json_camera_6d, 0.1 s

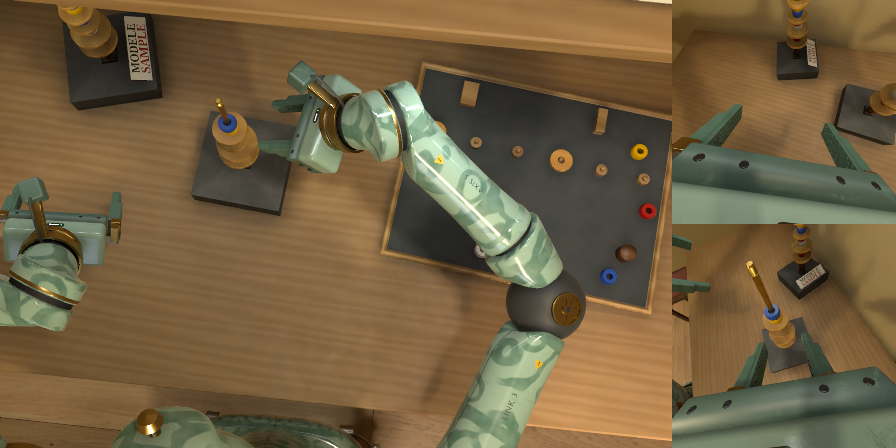R -79 -128 965, -68 -7 73, 29 -94 18, 47. L -350 -32 960, -17 -51 84, 97 6 24, 110. Base. Camera 1154, 0 -19 -98
{"right": {"position": [-0.079, -0.128, 0.965], "rotation": [-0.676, -0.337, -0.656, 0.293, -0.939, 0.180], "gripper": 0.047}, "left": {"position": [-0.350, -0.032, 0.960], "rotation": [0.170, -0.860, -0.482, 0.970, 0.060, 0.235], "gripper": 0.110}, "base": [0.000, 0.000, 0.000]}

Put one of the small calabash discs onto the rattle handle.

{"right": {"position": [-0.020, -0.134, 0.999], "rotation": [-0.677, -0.338, -0.654, 0.290, -0.939, 0.184], "gripper": 0.047}, "left": {"position": [-0.350, -0.032, 0.960], "rotation": [0.170, -0.860, -0.481, 0.970, 0.060, 0.236], "gripper": 0.110}, "base": [0.000, 0.000, 0.000]}
